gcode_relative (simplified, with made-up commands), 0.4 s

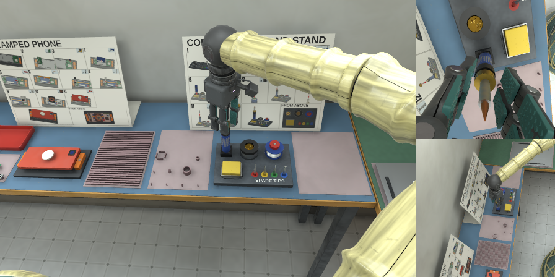R 696 85 152, -1 1 -100, -100 8 1, 34. Camera 181 -227 755, 54 39 -74, 52 -85 -7

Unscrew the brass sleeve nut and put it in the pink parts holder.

G91 G1 X0.4 Y-1.0 Z0.1 A-0.6 B0.2 C-46.5 S34.0
